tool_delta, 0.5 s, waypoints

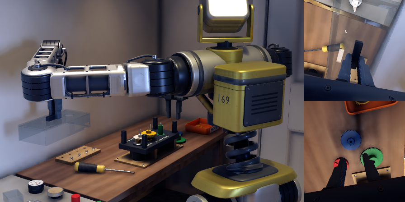R 89 510 1846, 0 100 0, 84 0 -55, 34. L -310 395 1445, 0 100 0, -88 0 48, 13. Base. Camera 600, 0 24 97, 100 0 0

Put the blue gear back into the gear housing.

R522497535501501501500 L500500498500500500487 B500500500
